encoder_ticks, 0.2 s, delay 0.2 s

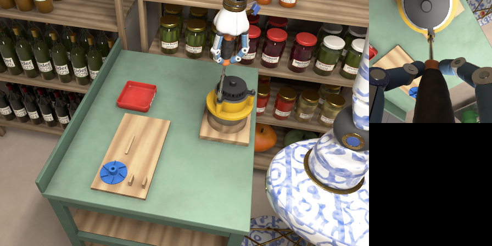R joints 23 4 -7 103 2 72 -142, 396 -182 325, 2 2 -100, -37 93 1, 19, tips 0 -15 146, 16 10 146, -15 9 147. Torso joints 587. Base. Camera 386 595 879, 10 -67 -73, -98 -18 3
2312,2098,1972,3225,2074,2866,431,19,0,-15,146,16,10,146,-15,9,147,587,0,0,2048

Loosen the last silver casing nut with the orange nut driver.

2289,2084,1950,3235,2069,2854,992,4,2,-4,140,-9,-1,131,10,1,132,587,0,0,2048
